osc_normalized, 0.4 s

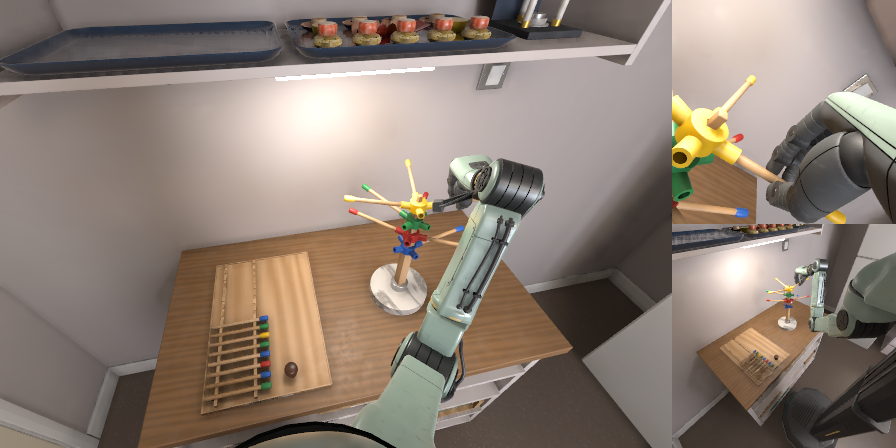R 601 -410 384, 28 -28 -92, 92 -19 33, 5, tips 19 40 148, 31 64 150, 8 65 150, -13 52 68. Base. Head -11 43. Camera 111 -16 821, 72 -14 -68, -19 -98 0

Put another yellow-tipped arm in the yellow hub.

[0.017, 0.079, -0.017, 0.000, 0.000, 0.000, 1.00, 0.000, 0.000, 0.000, 0.000, 0.000, 0.000, 0.000, 0.000, 0.000, 0.000, 0.000, 0.000, 0.000, 0.000, 0.000, 0.000, 0.000]
